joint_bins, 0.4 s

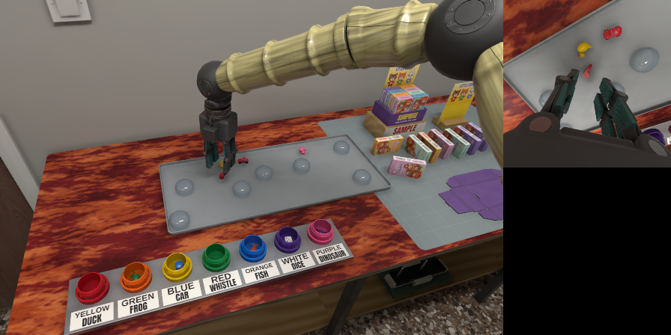R joints 120 8 36 73 -40 -62 82, 894 -31 75, -1 -1 -100, -71 -70 1, 38. Torso joints 507. Camera 238 147 647, 70 -29 -66, -35 -94 3

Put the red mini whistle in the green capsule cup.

127 128 128 127 128 128 127 87 128
